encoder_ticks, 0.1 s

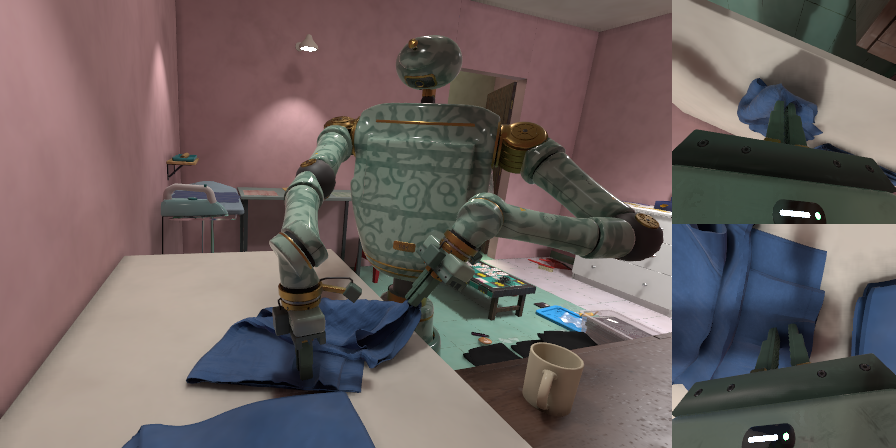R joints 74 -6 -74 22 98 -93 102, 589 -60 857, -6 7 -100, 74 67 1, 15. L joints 52 45 -69 124 83 -78 49, 383 75 934, 15 -49 -86, 72 65 -25, 3. Torso joints 369. Base. Camera 1052 169 1227, -90 -37 -22, -39 92 7
2889,1978,1206,2293,3164,993,3207,15,2645,2558,1267,3460,2988,1159,2611,3,369,0,0,2048

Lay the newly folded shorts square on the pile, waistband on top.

2891,2026,1209,2406,3177,939,3291,23,2646,2557,1267,3461,2988,1157,2612,6,369,0,0,2048
